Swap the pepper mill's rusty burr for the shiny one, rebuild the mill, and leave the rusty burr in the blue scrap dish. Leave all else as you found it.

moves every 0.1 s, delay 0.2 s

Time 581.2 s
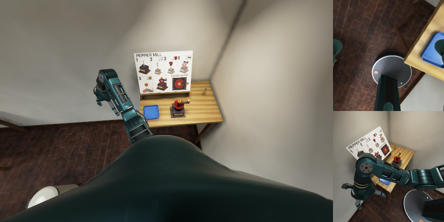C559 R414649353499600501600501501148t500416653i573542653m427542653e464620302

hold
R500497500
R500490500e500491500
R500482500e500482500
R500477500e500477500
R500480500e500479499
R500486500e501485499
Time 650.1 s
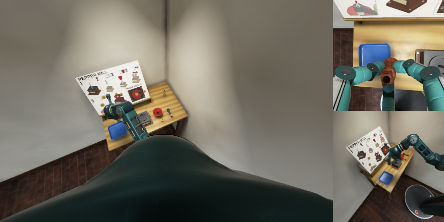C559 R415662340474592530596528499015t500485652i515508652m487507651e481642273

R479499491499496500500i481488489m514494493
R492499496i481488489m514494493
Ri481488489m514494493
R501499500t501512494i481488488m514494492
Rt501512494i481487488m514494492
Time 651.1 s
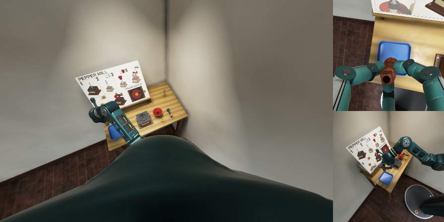C559 R401661333473593524596526509015t500485652i515508652m487508651e473640276

R500526500t501512494i481487488m514494493e501522499
R500524500t501512494i482487488m514494492e500521500
R500521500t501512494i482487488m514495492e500521500
R500520500t501512494i482487488m514495493e500521501
R500520500t501512494i482487488m514495493e500521501
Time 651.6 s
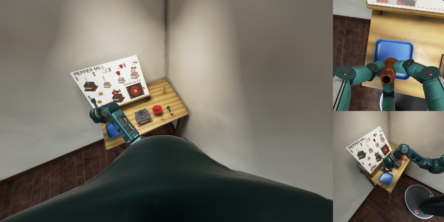C559 R401663333473593524596526509015t500485652i515508652m487508651e474639276

R500520500t501512494i482487488m514495493e500521501
R501521500t501512494i482487488m514495493e500521500
R501520500t501512494i482487488m514495493e500521500
R500521500t501512494i482487488m514495493e500521500
R500521500t501512494i482487488m514495493e500521501
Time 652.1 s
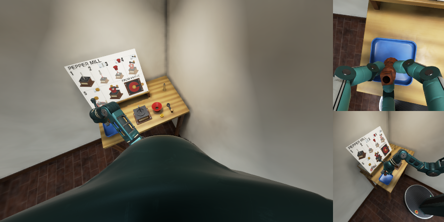C559 R401663334473593524596526509015t500485652i515508652m487508651e474639276

R500519499t501512494i482487488m514495493e499521501
R500514499t501512494i482487488m513495493e498520502
R500508500t501512494i482486488m513495493e498513502
Rt501512494i482486488m513495493
Rt501512494i482486488m513496493
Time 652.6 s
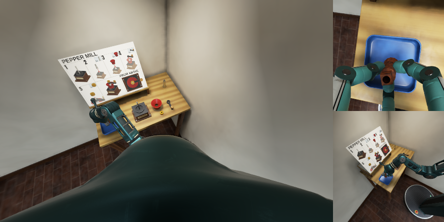C559 R401661333473593524596526509015t500485652i515508652m487508651e473640276

Rt501512494i482486488m513496493
Rt501512494i482486488m513496494
Rt501512494i482486488m513496494
R500505500499500500500t501512494i482486488m513496494
R500513499498500499500t501512494i482486488m513496494
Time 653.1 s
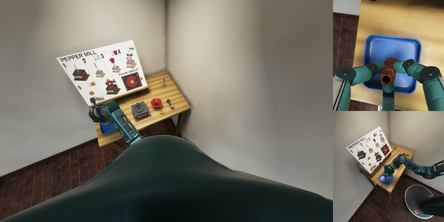C559 R401661334473593524596526509015t500485652i514508652m487508651e473639276

R500519499498499499500t501512494i482486488m513496494
R500520500t501512494i482486488m513496494
R500517500t501512494i482486488m513496494
R501513500t501512494i482486488m513496494
R501508499t501512494i482486487m513496494
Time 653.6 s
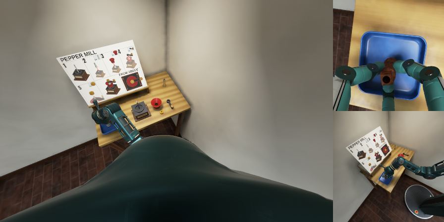C559 R401668333474594521596525509015t500485652i514508652m487508651e474640276

Rt501512494i482486487m513496494
R500500500t501512494i482486488m513496494
Rt501512494i482486488m513496494
Rt501512494i483487488m512497494
Rt501506497i491493495m506498497
Rt500499500i500500501m500500501
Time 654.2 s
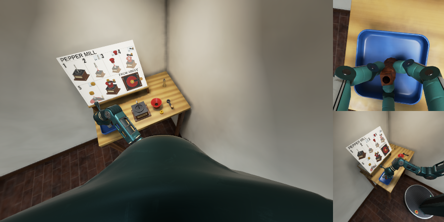C559 R401671333473594522596525509015t500485652i514508652m487508651e475640275

Ri501500500m499500500
Rt500498500i501501500m499501500
Rt500498500i501501499m498501500
Rt500497500i502501499m497502500
Rt500491500i508505499m491505500
Rt500489500i509505500m490506500
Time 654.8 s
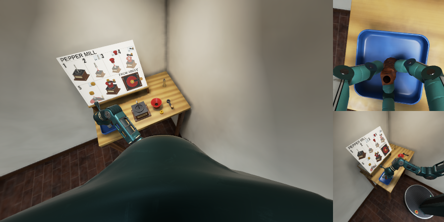C559 R401671333473594522596525509021t500481652i517510653m484509652e475640275

hold
hold
Rm498501501
hold
hold
R500499500
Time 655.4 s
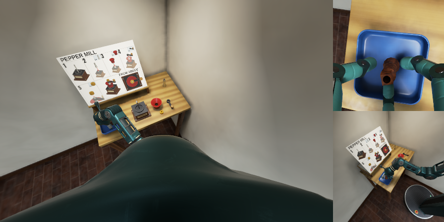C559 R401671333473594522596525509043t500470652i526515653m474515653e475640275

R500491500
R500479500
R500470500
R500466500
R503470504500501500500
R510479509500502500500
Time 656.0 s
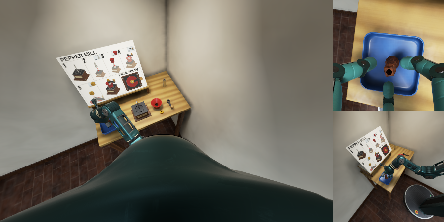C559 R401662333473594522596525509043t500470652i526515653m474515653e474639276

R520485519500503500500
R529485529501505500500
R536485536501507500500
R539485538502508501500
R540485538502509501500
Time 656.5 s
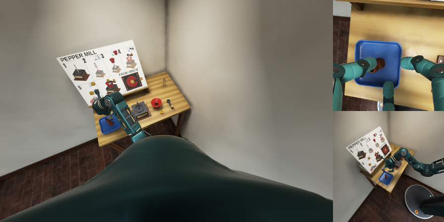C559 R410652342474594524597525504043t500470652i526515653m474515653e474637282

R540486538502509500500
R540486538502510500500
R540487538502510500500
R540488539503511500500
R540489539503511500500
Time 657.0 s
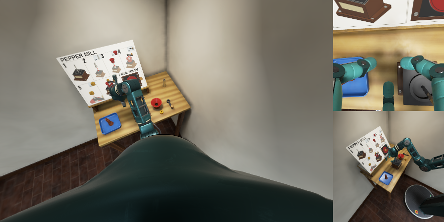C559 R431644362478592531596527489043t500470652i526515653m474515653e480634291

R540490539503511500500
R540491539503511500500
R540491539503511500500
R541492539503511500500
R541494539503511500500
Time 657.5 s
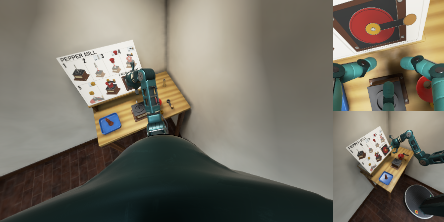C559 R452639383484591539592529472043t500470652i526515653m474515653e487629301

R541496539503511501500
R540498539503511501500
R540501539503510500500
R540505539503509500500
R540509539502509500500
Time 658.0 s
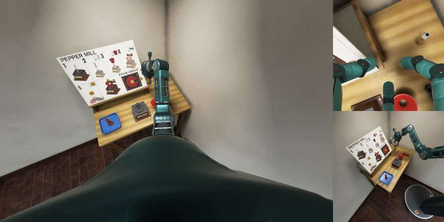C559 R474637403491589545584531456043t500470652i526515653m474515653e495622310

R537518536502509500500
R532527531503508500500
R523531522502506500500
R512530512502504500500
R504521504
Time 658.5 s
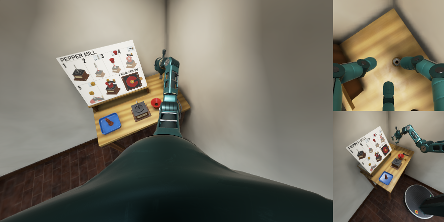C559 R494647422498587549576533444043t500470652i526515653m474515653e503611319

R500511500501501500500
hold
hold
R499502500
R499508499
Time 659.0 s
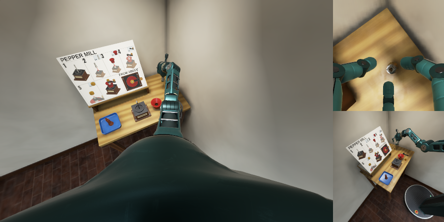C559 R495652423499587550575534443043t500470652i526515653m474515653e503611319

R498516499
R498526499
R499531500
R500532500
R500528500
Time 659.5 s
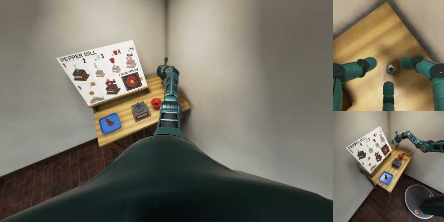C559 R495661423499587550575534443043t500470652i526515653m474515653e503612319

R500521500
R500513500
R500507500
hold
hold
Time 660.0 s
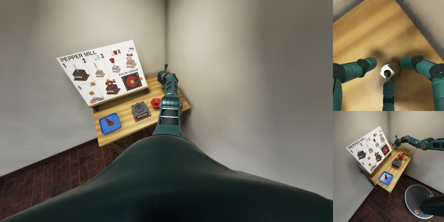C559 R495672423499587550575534443043t500470652i526515653m474515653e503607322

hold
R501500499t500504500i496497500m505497500
R502500499
Ri496497500m505497500
Rt500504501i495497500m505497500
Rt500504501m505497500
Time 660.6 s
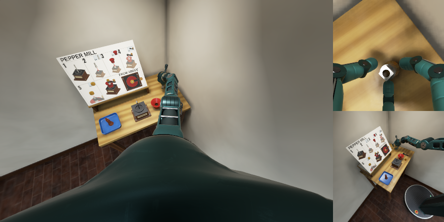C559 R495672423499587550575534443037t500473652i523513653m477513653e503607322

Rt500504500i495497500m505497500
Rt500506500i495497500m505497500
Rt500506500i495497500m505497500
Rt500505500i495497500m505497500
Rt500501499i498499499m502499499
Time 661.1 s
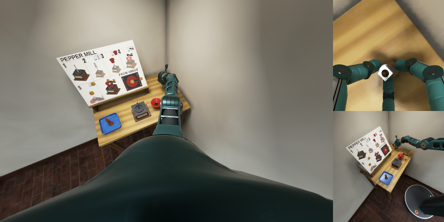C559 R495672423499587550575534443023t500479653i517510653m483510653e504607322

Rt500506497i492495496m509495495
Rt500512494i486492491m515491491
Rt500515493i482489489m519489489
Rm517490489
Rt500510496i486492493m513493493
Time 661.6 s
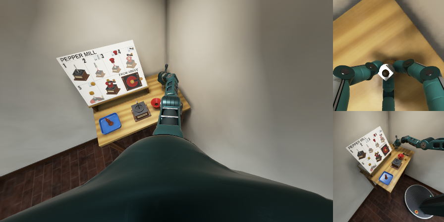C559 R495672423499587550575534443017t500483652i515509653m486508652e504607322

R500496500t500508496i487493493m511494494e500496500
R500490500e500490500
R500483500e500483500
R500477500e500481499
R500472499t500509496i486491492m511494494e500485496
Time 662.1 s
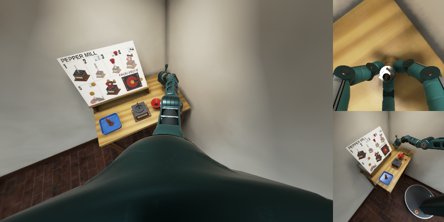C559 R495672423499587550575534443015t500483652i515509652m487507652e504606321

R500472499t500511495i484490490m513493492e500485496
R500476500i483490490m514493492e500481498
R500480500t500512494i482489489m515492491e500478501
R500479500i482489489m515492491e500479500
R500479500m515492491e500478500
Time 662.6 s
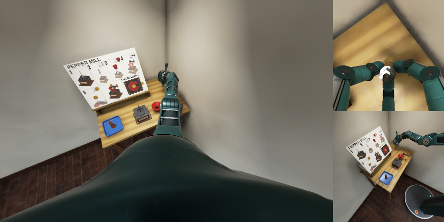C559 R495670423499587550575534443015t500484652i515508652m488507652e503609321

R500478500i482489489m515492491e500479500
R500479499e500479500
R500478500e500479500
R500480500e500478500
R500480500i482489489m515493492e500479500
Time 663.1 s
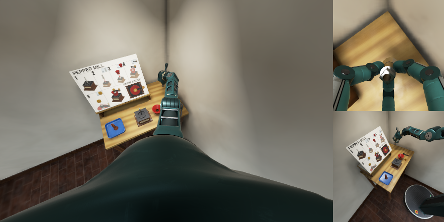C559 R495670423499587550575534443015t500484652i515508652m488507651e503609321

R500482500e500477501
R500487500i482488489m515493492e500476503
Ri482488489m515493492e500485503
Ri482488489m515493492
Ri482488489m515493492
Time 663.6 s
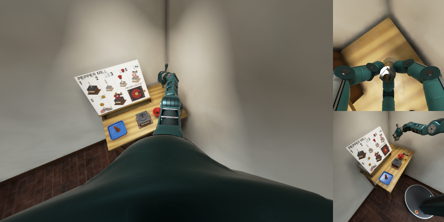C559 R495672423499587550575534443015t500484652i515508652m488507652e504607321

Ri482488488m515493491
Ri482488488m515493491
R499499498t501512494i482488488m515493491
R494498491t501512494i482488488m515494492
R489497483499501500500t501512494i482488488m515494492
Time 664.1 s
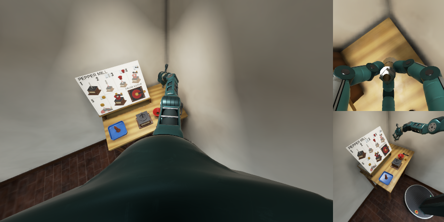C559 R495672423499587550575534443015t500484652i515508652m488507651e503608321

R483496473t501512494i482488488m515494492
R478494466498502500500t501512494i482488488m515494492
R474494459497503500500t501512494i482488488m515494492
R473492457497504500500t501512494i482488488m515494492
R472493456497504500500t501512494i482488488m515494492
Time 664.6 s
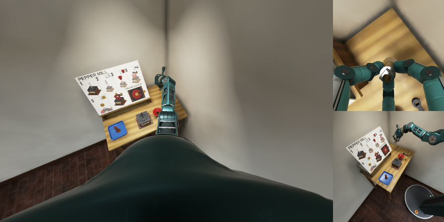C559 R488671413500588548574533441015t500484652i515508652m488507651e499624308

R471493456497504500500t501512494i482488488m515494492
R471493456497505501500t501512494i482488488m515494492
R471493456496505501500t501512494i482487488m515494492
R471493456496504500500t501512494i482487488m515495492
R470494456496504500500t501512494i482487488m515495492
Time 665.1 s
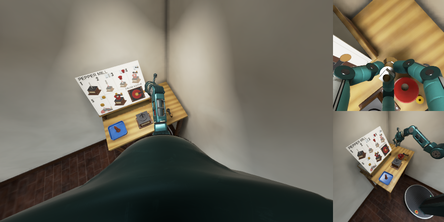C559 R474668390503590544569530434015t500484652i515508652m488507651e493637289

R470494456497504500500t501512494i482487488m515495492
R471494456497503500500t501512494i482487488m515495492
R473496459497503500500t501512494i482487488m515495492
R477497464t501512494i482487488m515495492
R483499474498502501500t501512494i482487488m515495492
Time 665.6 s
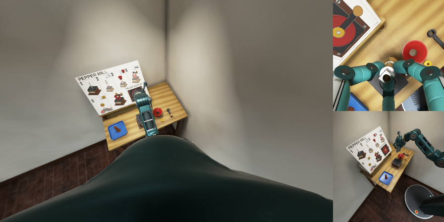C559 R458664364506592538564526427015t500484652i515508652m488507651e488643273

R490503485t501512494i482487488m514495493
R495504495499500500500t501512494i482487488m514495493
Rt501512494i482487488m514495493
R500500500t501512495i482487488m515495493
Rt501512495i482487488m514495493
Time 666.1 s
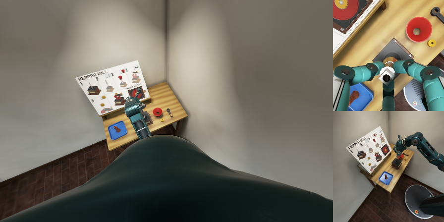C559 R451665355506593536562525425015t500484652i515508652m488507652e487644269

Rt501512495i482487488m515495493
R500501499499500500500t501512494i482487488m515495493
R501503499498500501500t501512494i482487488m515496493
R501504499t501512494i482487488m515496493
R501505500t501512494i482487488m515496492
